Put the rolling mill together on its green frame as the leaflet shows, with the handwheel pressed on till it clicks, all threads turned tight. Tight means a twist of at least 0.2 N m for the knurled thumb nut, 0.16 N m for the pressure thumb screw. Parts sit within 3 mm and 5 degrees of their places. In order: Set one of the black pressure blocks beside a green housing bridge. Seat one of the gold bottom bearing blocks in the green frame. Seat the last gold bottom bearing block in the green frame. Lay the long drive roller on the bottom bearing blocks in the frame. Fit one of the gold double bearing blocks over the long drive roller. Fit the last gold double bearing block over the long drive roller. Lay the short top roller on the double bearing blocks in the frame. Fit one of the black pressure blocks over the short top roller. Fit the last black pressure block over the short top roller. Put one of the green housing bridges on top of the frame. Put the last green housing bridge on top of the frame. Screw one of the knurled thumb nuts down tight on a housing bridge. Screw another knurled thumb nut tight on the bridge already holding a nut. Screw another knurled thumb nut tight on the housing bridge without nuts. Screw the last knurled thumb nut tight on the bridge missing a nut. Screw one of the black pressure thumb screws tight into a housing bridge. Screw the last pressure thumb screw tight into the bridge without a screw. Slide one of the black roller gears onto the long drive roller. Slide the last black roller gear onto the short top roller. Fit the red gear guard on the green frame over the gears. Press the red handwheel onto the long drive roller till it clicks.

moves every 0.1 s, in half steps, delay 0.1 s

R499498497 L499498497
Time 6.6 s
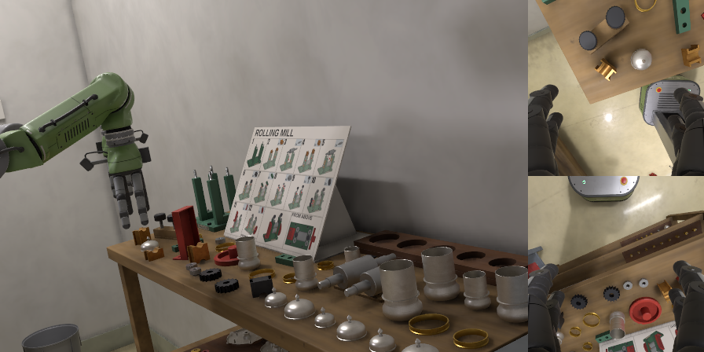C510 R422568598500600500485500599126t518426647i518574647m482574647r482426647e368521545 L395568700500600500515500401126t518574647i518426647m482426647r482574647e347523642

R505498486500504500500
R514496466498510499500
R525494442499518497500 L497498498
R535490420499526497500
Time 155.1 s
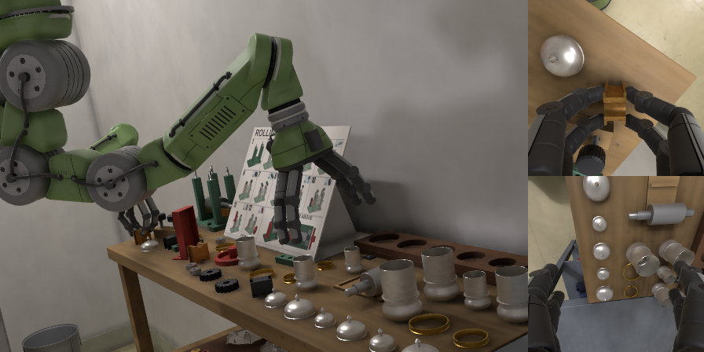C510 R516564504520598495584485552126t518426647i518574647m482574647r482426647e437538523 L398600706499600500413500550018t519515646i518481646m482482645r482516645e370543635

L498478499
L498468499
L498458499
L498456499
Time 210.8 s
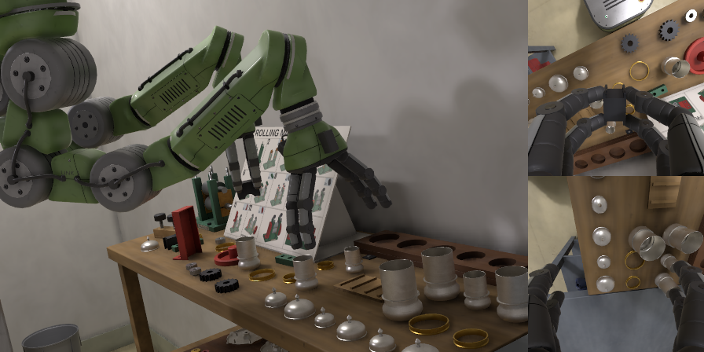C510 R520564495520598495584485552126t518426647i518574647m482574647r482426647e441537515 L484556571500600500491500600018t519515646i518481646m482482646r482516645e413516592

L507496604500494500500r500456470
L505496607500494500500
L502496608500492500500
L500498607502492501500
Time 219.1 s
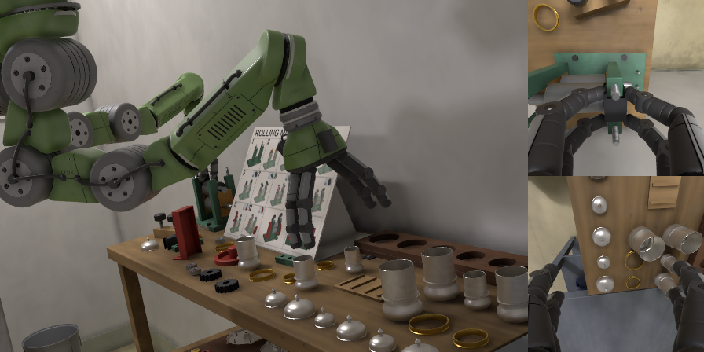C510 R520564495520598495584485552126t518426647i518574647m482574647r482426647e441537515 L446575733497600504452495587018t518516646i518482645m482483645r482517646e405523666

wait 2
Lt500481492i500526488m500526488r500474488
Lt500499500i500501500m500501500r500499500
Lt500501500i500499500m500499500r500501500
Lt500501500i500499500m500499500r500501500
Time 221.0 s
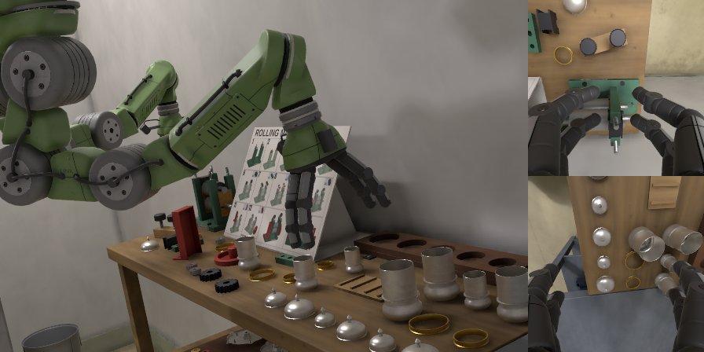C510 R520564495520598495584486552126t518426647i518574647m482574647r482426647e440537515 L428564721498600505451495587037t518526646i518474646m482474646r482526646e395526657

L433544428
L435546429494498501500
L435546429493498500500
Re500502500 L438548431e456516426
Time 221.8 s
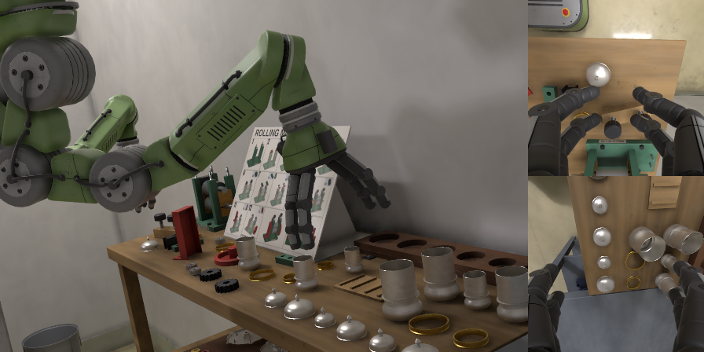C510 R520564495520598495584485552126t518426647i518574647m482574647r482426647e441537515 L404582694500600501449499586037t518526646i518474646m482474646r482526646e375541627

L530518509
L540510520
L540504520498500499500
L523498513
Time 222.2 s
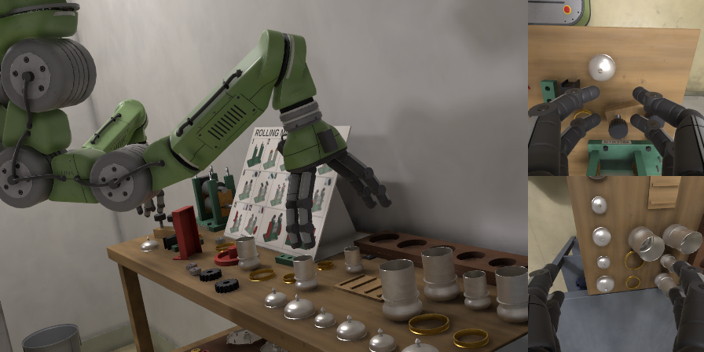C510 R520564495520598495584485552126t518426647i518574647m482574647r482426647e441537515 L411585696499600500449500586037t518526646i518474646m482474646r482526646e377543629

hold
hold
hold
B500499500
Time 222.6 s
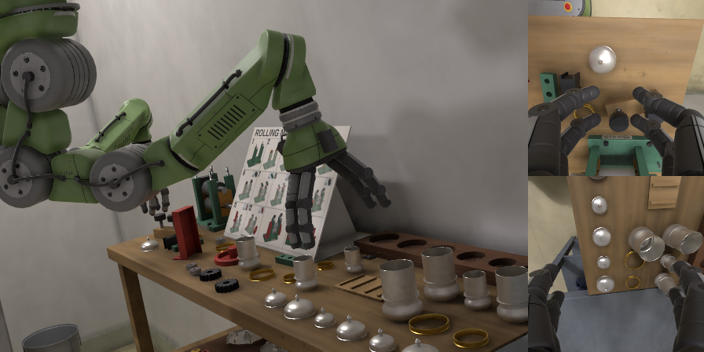C510 R520564495520598495584485552126t518426647i518574647m482574647r482426647e441537515 L413585697500600500449500586037t518526646i518474646m482474646r482526646e379542631

B500491500
B500477500
B500464500
B500457500
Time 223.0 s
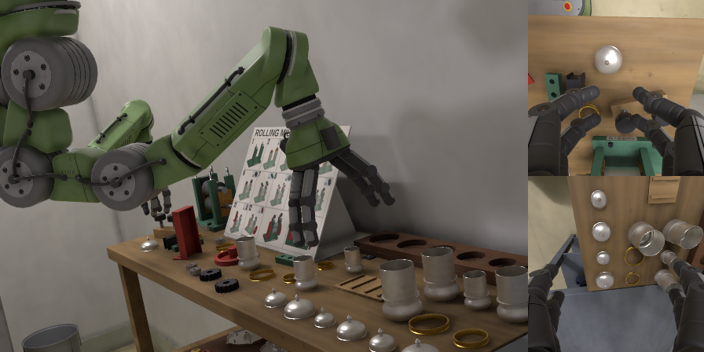C510 R522563491521598494584485552126t518426647i518574647m482574647r482426647e443537511 L415586693500600499449501586037t518526646i518474646m482474646r482526646e381542627

B500459499
B500470499
B500486500
hold
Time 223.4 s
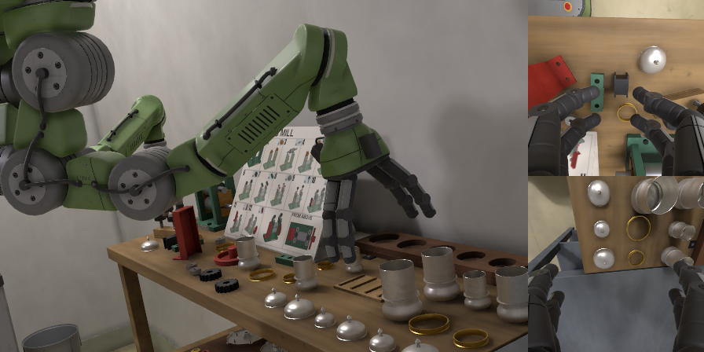C510 R532565474519598496585485551126t518426647i518574647m482574647r482426647e451537497 L425584676499600501449499586037t518526646i518474646m482474646r482526646e390542613

hold
hold
hold
hold
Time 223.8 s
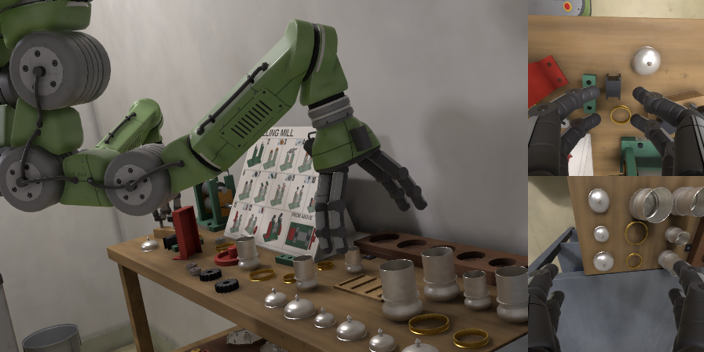C510 R530563478521598494584485552126t518426647i518574647m482574647r482426647e451537497 L423586680500600499449501586037t518526646i518474646m482474646r482526646e390542613

hold
hold
hold
hold
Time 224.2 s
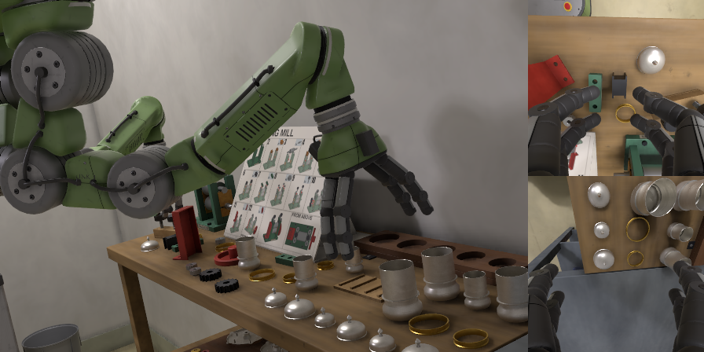C510 R531564476520598495584485552126t518426647i518574647m482574647r482426647e452537497 L424585678500600500449500586037t518526646i518474646m482474646r482526646e390542612

L495516504
L496530502
L497536501
L497532501
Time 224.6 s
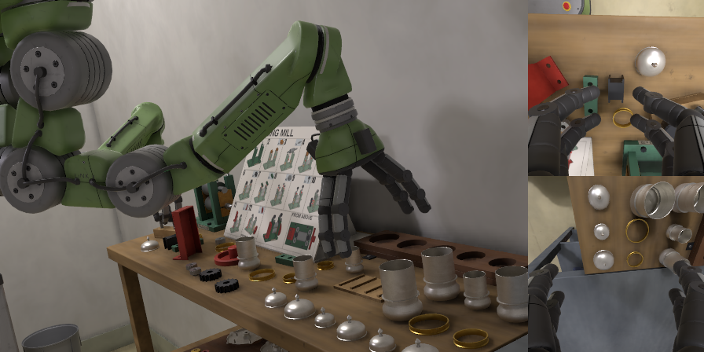C510 R531564477520598495584485552126t518426647i518574647m482574647r482426647e452537497 L423589679500600499449500586037t518526646i518474646m482474646r482526646e390544613

L497520501
hold
hold
hold
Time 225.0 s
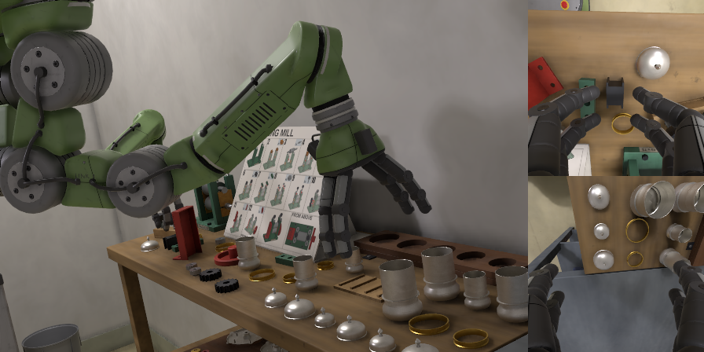C510 R531564476520598495584485552126t518426647i518574647m482574647r482426647e452537497 L423593680500600500449500586037t518526646i518474646m482474646r482526646e390546612

hold
hold
hold
L501500498
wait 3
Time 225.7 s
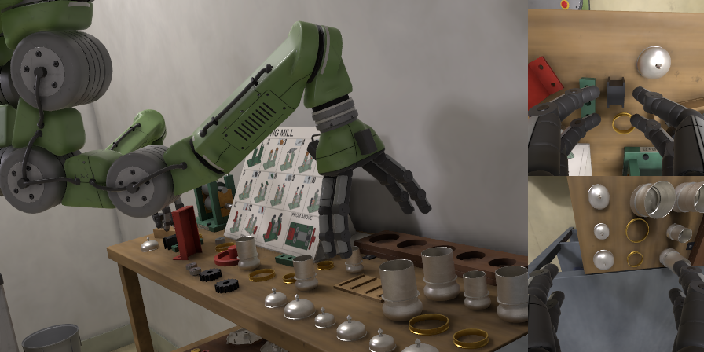C510 R531564476520598495584485552126t518426647i518574647m482574647r482426647e452537497 L423593680500600500449500586037t518526646i518474646m482474646r482526646e390546612

L498512499
L498528499500498500500
L498534499
L498532499
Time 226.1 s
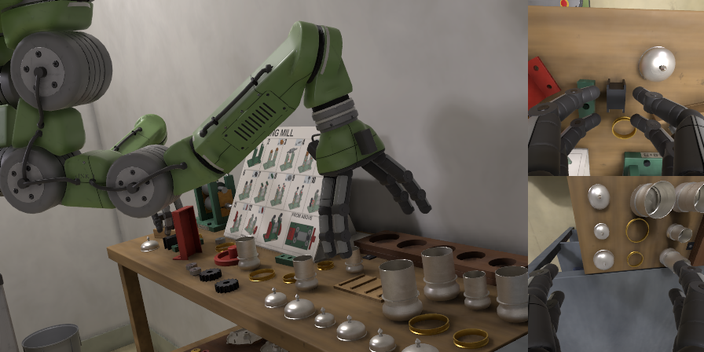C510 R531564476520598495584485552126t518426647i518574647m482574647r482426647e452537497 L423597679500600500449500586037t518526646i518474646m482474646r482526646e390548612

L498526499501500498500
L498520499t500498500i500502500m500502500r500498500
Lt500496500i500505500m500504500r500496500
L498502499t500496500r500496500
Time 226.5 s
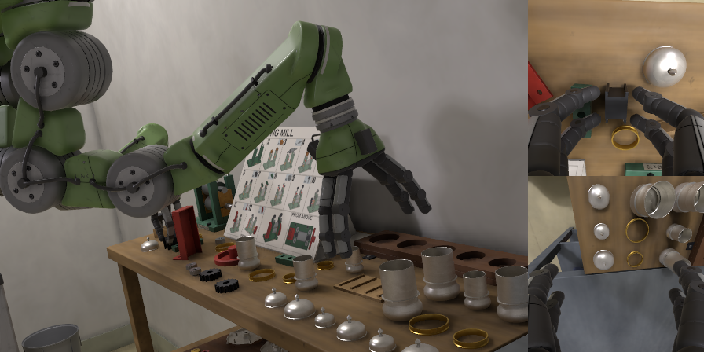C510 R531564476520598495584485552126t518426647i518574647m482574647r482426647e452537497 L423602679500600500449500586035t518525646i518475646m482475646r482525646e389551611

Lt500496500i500505500m500504500r500496500
Lt500496500i500505500m500504500r500496500
Lt500496500i500505500m500504500r500496500
Lt500496500i500505500m500504500r500496500
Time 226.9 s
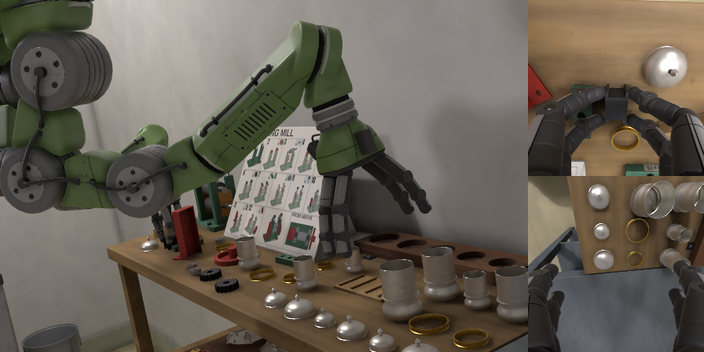C510 R531564476520598495584485552126t518426647i518574647m482574647r482426647e452537497 L423602679500600500449500586024t518520646i518480647m482480646r482520646e389551611

Lt500501500i500499500m500504500r500501500
Lt500493498i500511496m500510497r500490497
Lt500479490i500530485m500528486r500471486
Lt500467482i500544472m500542473r500455472
Lt500465480i500546468m500545469r500453468
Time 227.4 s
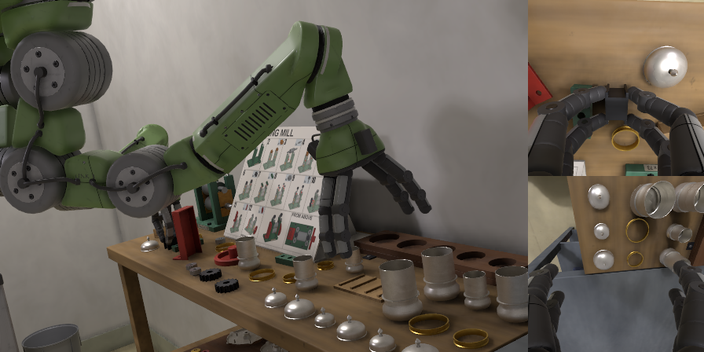C510 R531564476520598495584485552126t518426647i518574647m482574647r482426647e452537497 L423602679500600500449500586020t518518646i518483646m482483646r482519646e389551611

L498494499t500467480
L498486499r500455469
L498478499
L498470499t500468481
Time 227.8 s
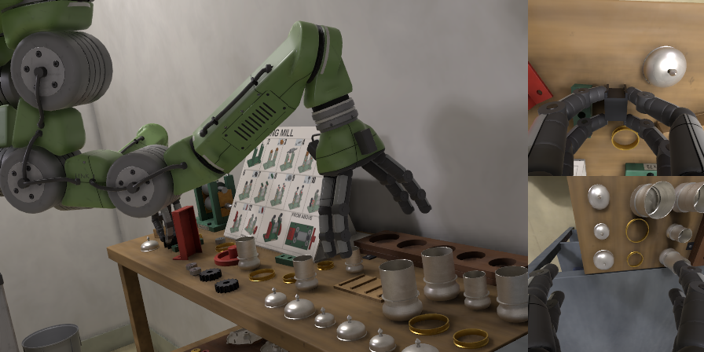C510 R531564476520598495584485552126t518426647i518574647m482574647r482426647e452537497 L423601679500600500449500586018t518517645i518483646m482483646r482517646e389550611

L498460499
L498456499
L498460499
L497476501
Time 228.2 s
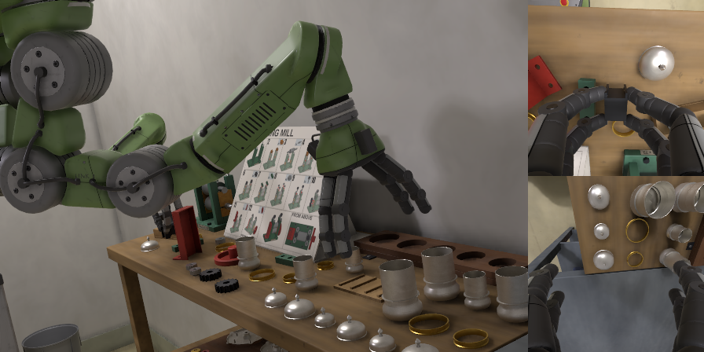C510 R531564476520598495584485552126t518426647i518574647m482574647r482426647e452537497 L423594679500600500449500586018t518517645i518483646m482483646r482517646e389547612

hold
hold
hold
L503482514
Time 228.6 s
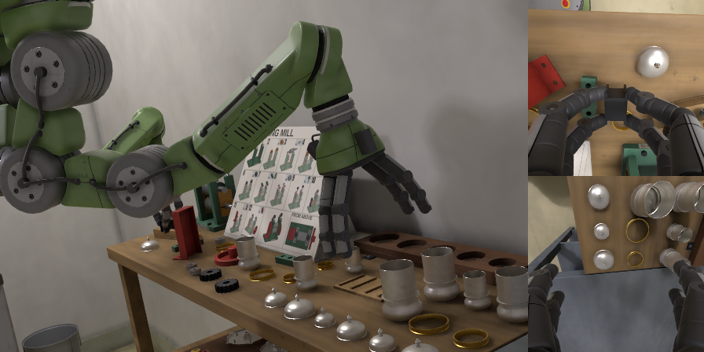C510 R531564476520598495584485552126t518426647i518574647m482574647r482426647e452537497 L423591680500600500449500586018t518517645i518483646m482483646r482517646e390545612

L509462530
L511444548
L513434559
L508436559
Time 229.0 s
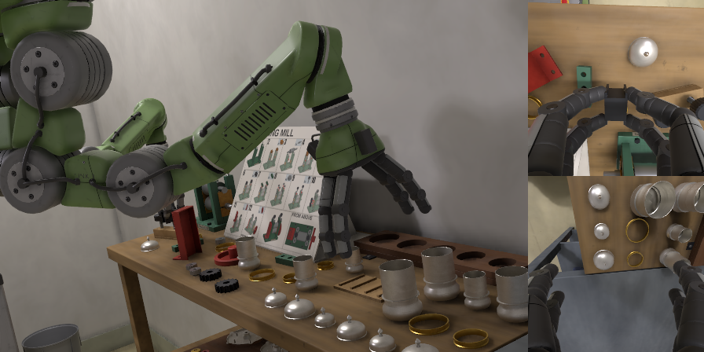C510 R531564476520598495584485552126t518426647i518574647m482574647r482426647e452537497 L425585686500600500449500586018t518517645i518483646m482483646r482517646e392541618

L503444553500500500500
L500438553
L503424556
L509414550501502498500
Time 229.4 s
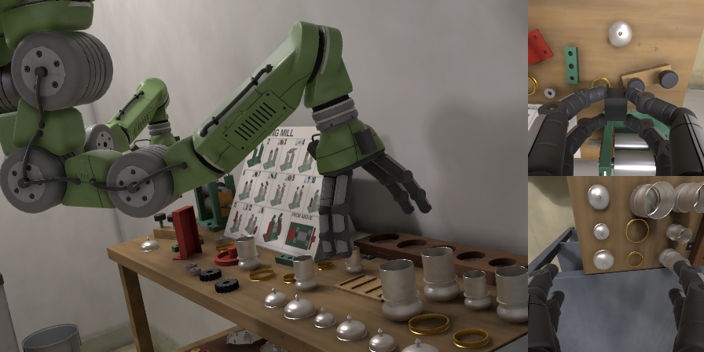C510 R531564477520598495584485552126t518426647i518574647m482574647r482426647e452537497 L427572698500600499449501586018t518517645i518483646m482483646r482517646e396530631

L516414540
L517428528
L519448515
L533472508
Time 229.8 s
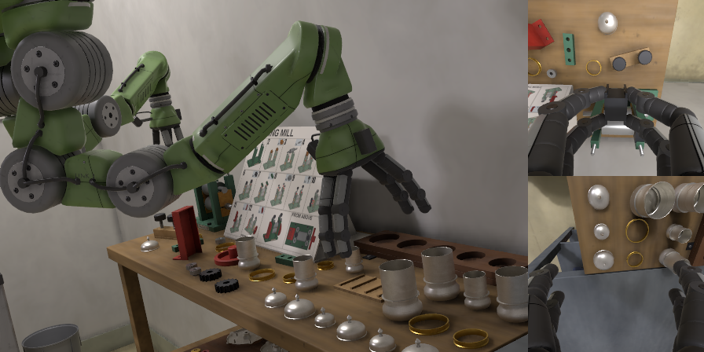C510 R531564477520598495584485552126t518426647i518574647m482574647r482426647e451537497 L430555708500600499449501586018t518517645i518483646m482483646r482517646e400515641

L552492509
L574512509
L589524508
L590528506
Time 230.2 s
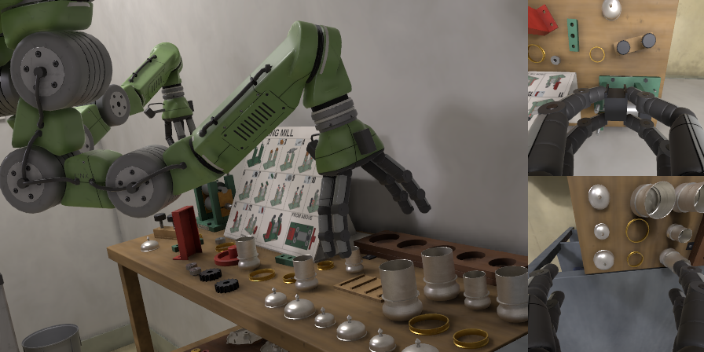C510 R531564476520598495584485552126t518426647i518574647m482574647r482426647e451537497 L440553710500600499449501586018t518517645i518483646m482483646r482517645e406511645

L579528505
L552530502
L527532499
L508532498
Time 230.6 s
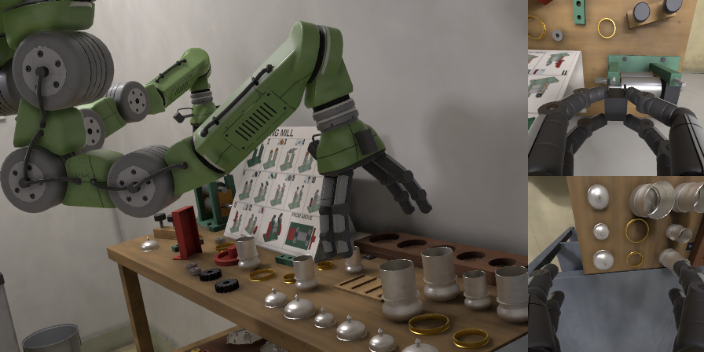C510 R531564477520598495584486552126t518426647i518574647m482574647r482426647e451537497 L457560712500600498449501586018t518517645i518483646m482483646r482517645e416511648

L500526500
L497518498
hold
hold
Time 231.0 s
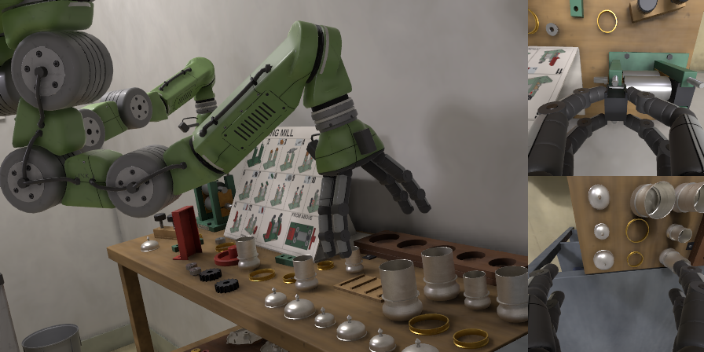C510 R531564476520598495584485552126t518426647i518574647m482574647r482426647e451537497 L458566712500600499449501586018t518517645i518483646m482483646r482517645e416515648

hold
hold
hold
L498496496
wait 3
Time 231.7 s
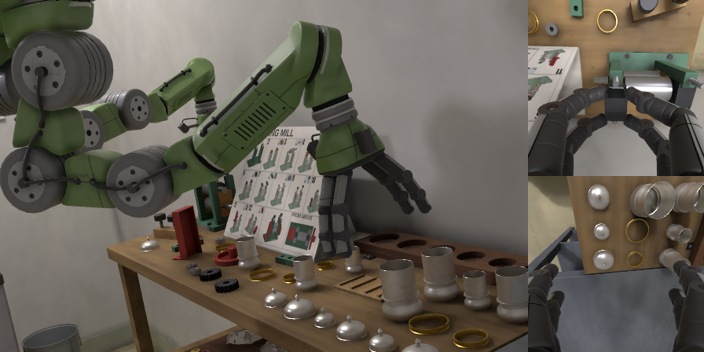C510 R531564476520598495584485552126t518426647i518574647m482574647r482426647e451537497 L458566712501600499449501586018t518517645i518483646m482483646r482517645e416515648

L497502498
L498508496499500502500
L499510497
L499508497
hold
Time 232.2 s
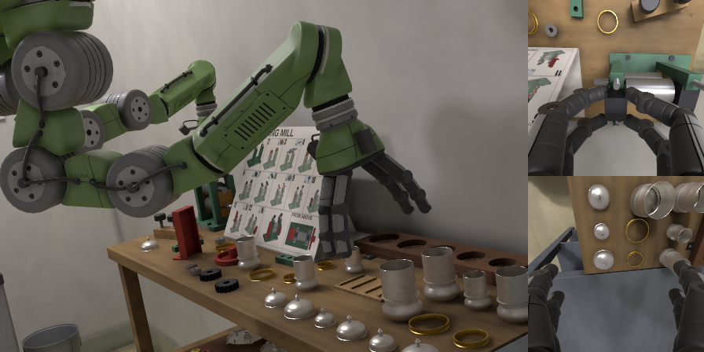C510 R531564476520598495584485552126t518426647i518574647m482574647r482426647e451537497 L458568711500600499449501586018t518517645i518483646m482483646r482517645e417516648

L497500498
hold
hold
L499506497
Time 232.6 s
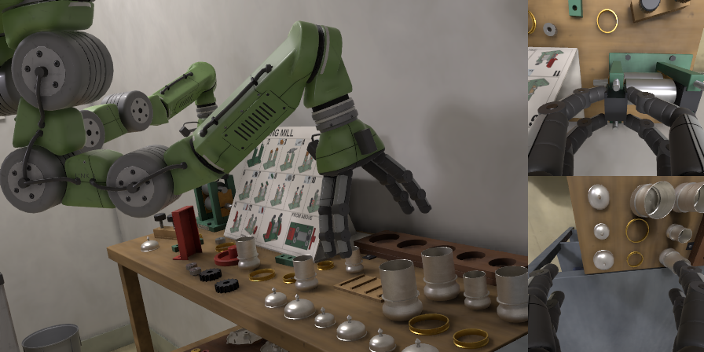C510 R531564476520598495584485552126t518426647i518574647m482574647r482426647e451537497 L458569711500600499449501586018t518517645i518483646m482483646r482517645e416517648

L499518497501500498500
L499524497
L498522496
L498518496
